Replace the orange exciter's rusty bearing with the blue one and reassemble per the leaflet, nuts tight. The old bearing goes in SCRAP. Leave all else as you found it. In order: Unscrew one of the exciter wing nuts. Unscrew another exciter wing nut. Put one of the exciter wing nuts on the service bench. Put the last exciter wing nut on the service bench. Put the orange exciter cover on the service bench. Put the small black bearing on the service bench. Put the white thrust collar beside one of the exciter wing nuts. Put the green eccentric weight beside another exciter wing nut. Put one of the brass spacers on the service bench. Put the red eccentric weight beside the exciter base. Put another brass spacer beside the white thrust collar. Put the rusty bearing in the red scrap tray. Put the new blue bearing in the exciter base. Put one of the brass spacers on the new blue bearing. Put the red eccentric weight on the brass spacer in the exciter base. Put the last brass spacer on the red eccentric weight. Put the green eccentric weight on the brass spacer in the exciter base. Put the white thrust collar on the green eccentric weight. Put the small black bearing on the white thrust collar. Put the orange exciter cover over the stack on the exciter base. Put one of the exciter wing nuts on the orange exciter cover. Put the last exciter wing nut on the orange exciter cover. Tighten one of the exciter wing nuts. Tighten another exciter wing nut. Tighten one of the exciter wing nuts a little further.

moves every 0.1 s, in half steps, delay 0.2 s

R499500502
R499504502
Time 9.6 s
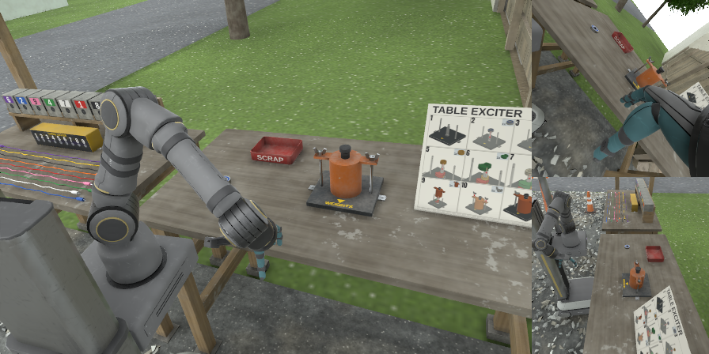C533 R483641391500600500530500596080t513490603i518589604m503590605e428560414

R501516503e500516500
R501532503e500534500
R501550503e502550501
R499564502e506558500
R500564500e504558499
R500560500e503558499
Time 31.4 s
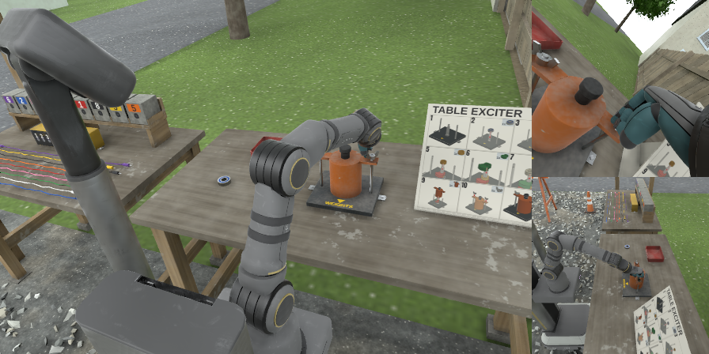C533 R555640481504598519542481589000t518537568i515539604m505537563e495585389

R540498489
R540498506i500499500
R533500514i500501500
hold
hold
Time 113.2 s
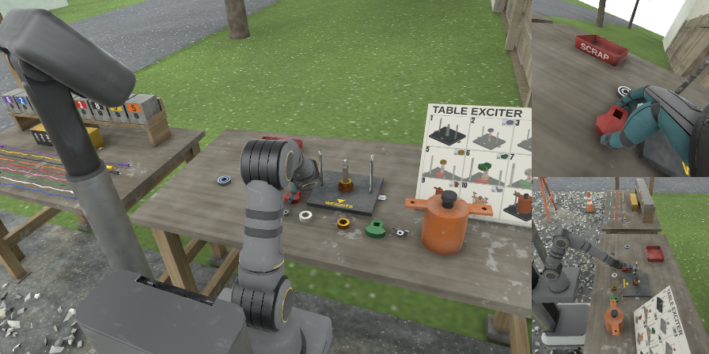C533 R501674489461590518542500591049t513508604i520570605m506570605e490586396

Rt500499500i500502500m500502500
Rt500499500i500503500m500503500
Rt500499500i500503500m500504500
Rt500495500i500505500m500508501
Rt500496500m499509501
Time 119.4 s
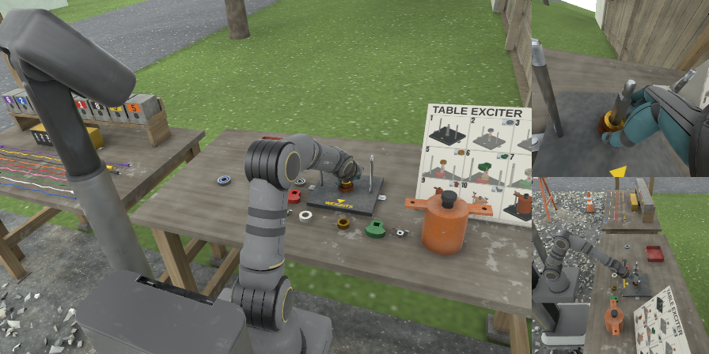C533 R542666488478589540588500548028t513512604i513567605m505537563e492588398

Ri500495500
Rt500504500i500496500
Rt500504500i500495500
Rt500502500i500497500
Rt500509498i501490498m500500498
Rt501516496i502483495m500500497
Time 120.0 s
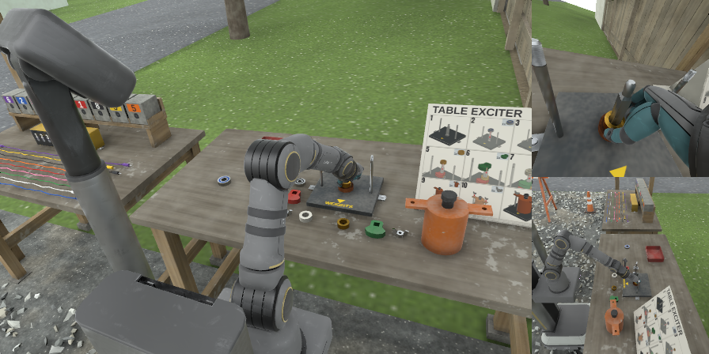C533 R542666488478589540588500548019t513517605i513560606m505537563e492588398

Rt501518495i502482494
Rt502519495i503481494m500500497
hold
R502498501m500500497
R502488501
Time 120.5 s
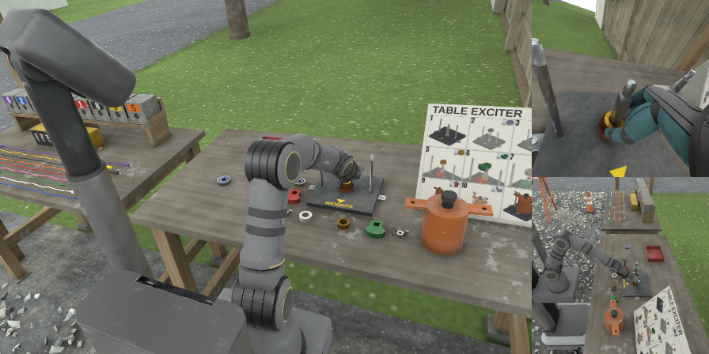C533 R542666488478589540588500548016t513518604i513558605m505537558e492588398

R500476500
R500458500m500500498
R500444500
R502430501
R500418500m500500498
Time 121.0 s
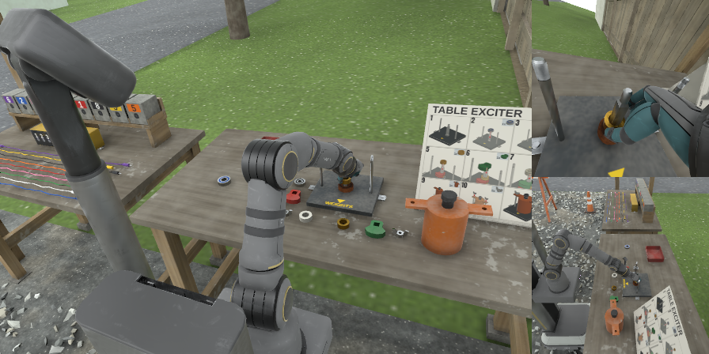C533 R542662488478589540588500548016t513518604i514558605m506537556e491587397

R500410500
R501410498
R506422489
R510440478
R506468455
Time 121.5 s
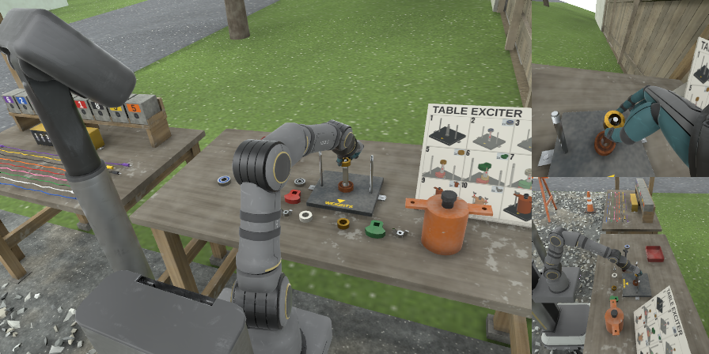C533 R542645488478589540588500548016t513518604i514558605m506537553e488585393

R494496434
R476526415
R461546403
R447564402
R439574405
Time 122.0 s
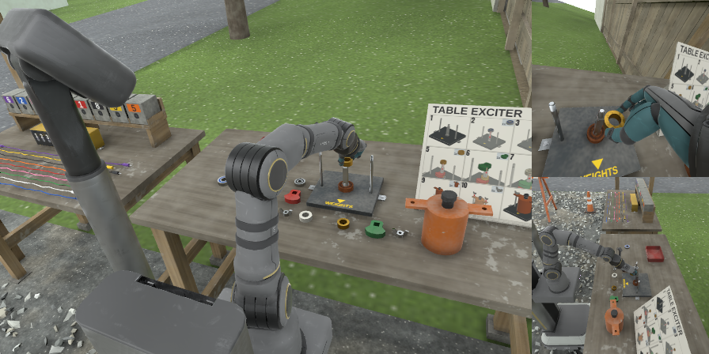C533 R541642477479589541588499548016t513518604i514558605m506537553e486581383

R432584418497498501500
R432588428
R438586449
R445580469t503520495m500501499
R459574485
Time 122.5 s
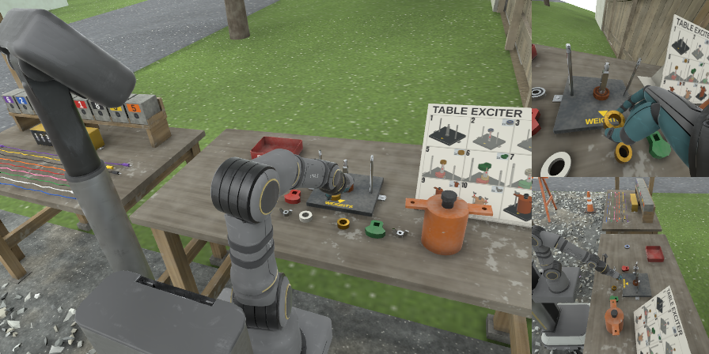C533 R528658459478589540588500548016t513518604i514558605m506537553e482579367

R472566494
R485554499
R493542502
R499528504
hold
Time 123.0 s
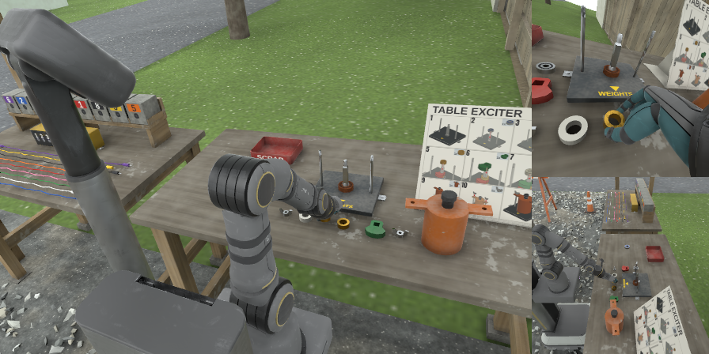C533 R521671456478589540587500549017t514519604i514558605m506538552e481579371

R500506500
hold
hold
hold
R502500501t502516496i501485496
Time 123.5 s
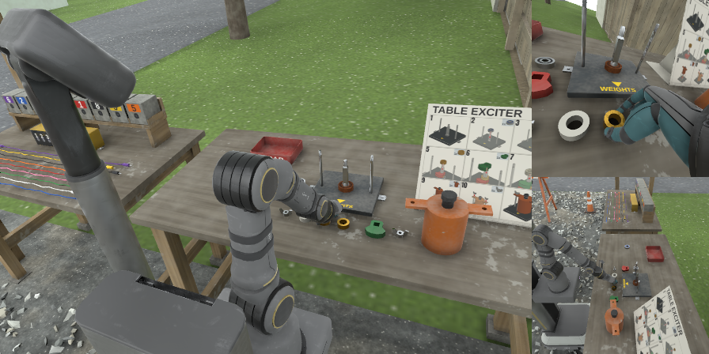C533 R521674456478589540587500549017t514519604i514558605m506538552e482580374

Rt500506499i500494499
Rt500499500i500501500
Rt500499500i501501500
Rt500499500i501502500
Rt500498500i500502500
Rt500495500i500504500m500500501
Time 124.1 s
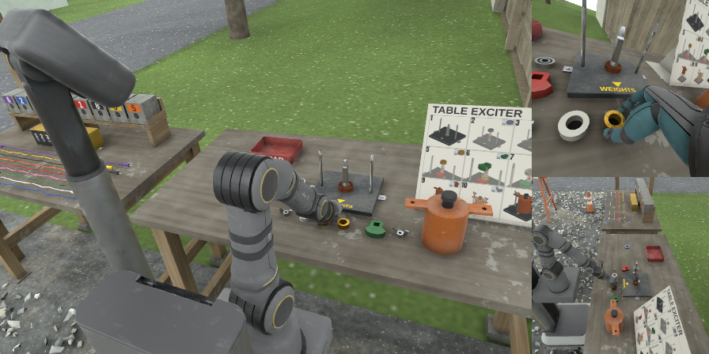C533 R521674456478589540587500549020t514517605i513560605m506538552e482580374

Rt499496500i499504500m500499505
Rm500498506
Rm500499506
R502498501t500499500i500502500m500500505
R502480501t500493500i500507500
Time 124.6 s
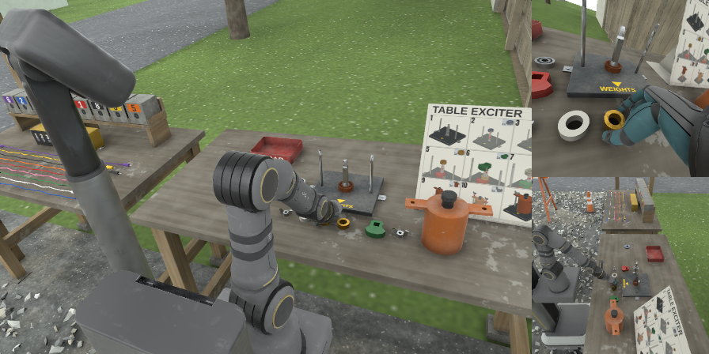C533 R521674456478589540587500549025t513513605i513565605m506537557e482580374

R503456503t500490500i500510500m500500502
R511426517
R521404531m500500501
R535394551
R544394565i500501500
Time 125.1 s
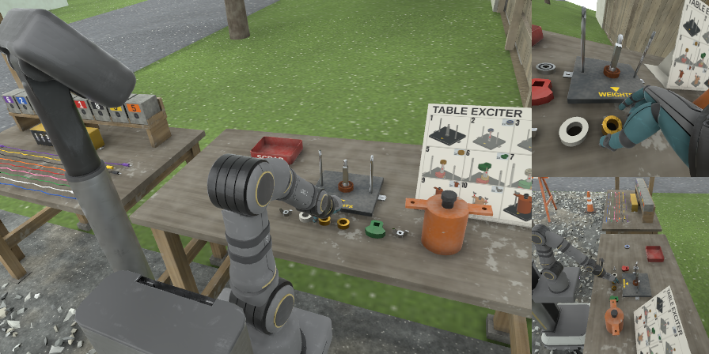C533 R522667458478589540588500548039t513504605i513575605m505536562e479579369

R554400579
R559410588
R564422592
R564434594
R558456585e539520574
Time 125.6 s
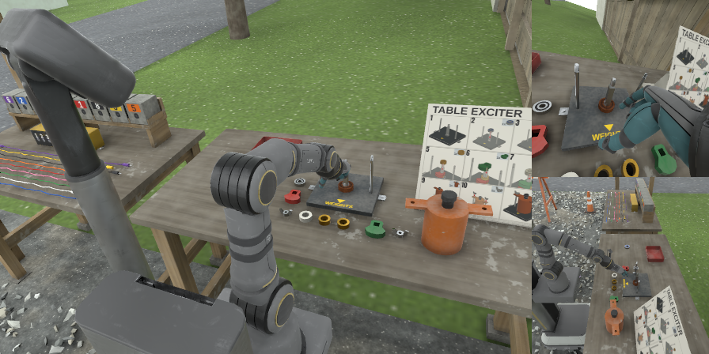C533 R530648470478589539587500549041t513502605i513576605m505536562e482580374

R549482571
R533514550
R521542529
R510568514
R505586504
